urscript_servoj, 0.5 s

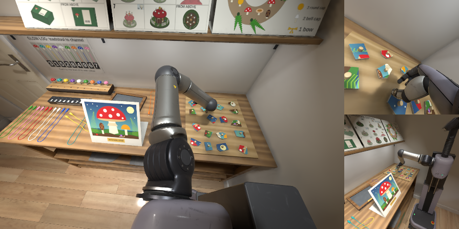R joints 137 73 -95 99 -38 35 91, -147 -607 71, 4 -10 -99, -58 -81 6, 8, tips 12 24 105, 13 54 105, 5 36 62, -9 34 55. Torso joints 837. Base. Head -85 52. Camera 55 -78 683, 5 -61 -79, -100 -9 0
servoj([2.3925, 1.2721, -1.6575, 1.7340, -0.6702, 0.6185, 1.5824])
rq_move(229)
set_thumb([0.012, 0.024, 0.105])
set_index([0.013, 0.054, 0.105])
set_middle([0.005, 0.036, 0.062])
set_ring([-0.009, 0.034, 0.055])
set_torso([0.837])
set_base([0.000, 0.000, 0.0000])
set_head([-1.4838, 0.9091])

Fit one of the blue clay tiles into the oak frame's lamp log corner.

servoj([2.3618, 1.3101, -1.7143, 1.7112, -0.8739, 0.5569, 1.8171])
rq_move(228)
set_middle([0.005, 0.036, 0.063])
set_torso([0.836])
set_base([0.000, 0.000, 0.0003])
